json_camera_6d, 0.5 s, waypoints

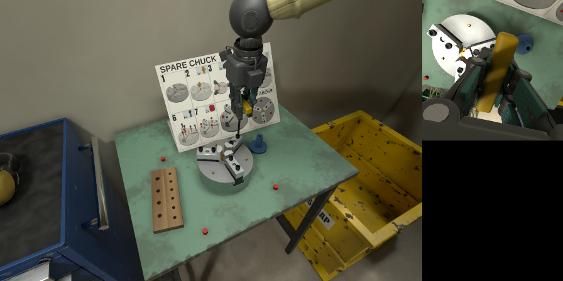R 83 -87 588, 2 68 73, 93 -29 24, 16. Camera 582, -4 -70 -71
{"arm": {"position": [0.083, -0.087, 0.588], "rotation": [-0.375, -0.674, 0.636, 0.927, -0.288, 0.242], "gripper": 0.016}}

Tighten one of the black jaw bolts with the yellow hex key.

{"arm": {"position": [0.080, -0.081, 0.593], "rotation": [-0.001, -0.735, 0.678, 1.000, -0.022, -0.022], "gripper": 0.000}}
